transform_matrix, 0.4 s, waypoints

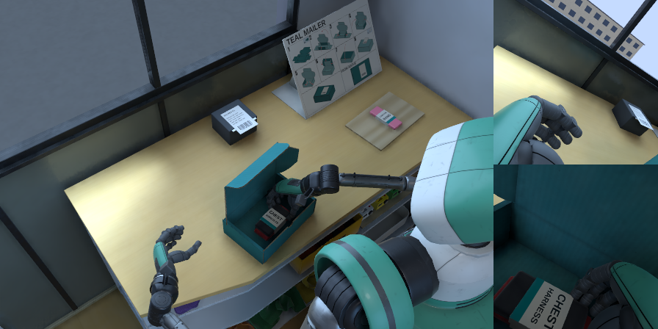R 460 104 36, -10 22 -97, 91 42 0, 51, tips 15 15 124, 21 80 125, 4 81 125, -13 75 122, -28 77 109. L 433 401 141, 39 -86 -33, -91 -42 1, 48, tips 15 -15 124, 21 -78 126, 4 -78 125, -13 -79 122, -27 -81 110. Base. Camera -179 516 1205, 56 -26 -78, -43 -90 0
right matrix: -0.405 0.909 -0.097 0.460 0.882 0.417 0.218 0.104 0.239 0.002 -0.971 0.036; gripper: 0.051; thumb: 0.015 0.015 0.124; index: 0.021 0.080 0.125; middle: 0.004 0.081 0.125; ring: -0.013 0.075 0.122; little: -0.028 0.077 0.109
left matrix: 0.143 -0.908 0.395 0.433 -0.295 -0.420 -0.858 0.401 0.945 0.006 -0.327 0.141; gripper: 0.048; thumb: 0.015 -0.015 0.124; index: 0.021 -0.078 0.126; middle: 0.004 -0.078 0.125; ring: -0.013 -0.079 0.122; little: -0.027 -0.081 0.110
base: 0.000 0.000 0.000

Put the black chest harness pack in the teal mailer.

right matrix: -0.404 0.910 -0.098 0.460 0.884 0.415 0.216 0.104 0.237 0.001 -0.972 0.035; gripper: 0.056; thumb: 0.015 0.012 0.124; index: 0.021 0.083 0.125; middle: 0.004 0.084 0.125; ring: -0.013 0.079 0.122; little: -0.028 0.080 0.109
left matrix: 0.143 -0.907 0.395 0.433 -0.295 -0.420 -0.858 0.402 0.945 0.006 -0.327 0.142; gripper: 0.049; thumb: 0.015 -0.015 0.125; middle: 0.004 -0.078 0.126; ring: -0.013 -0.080 0.122
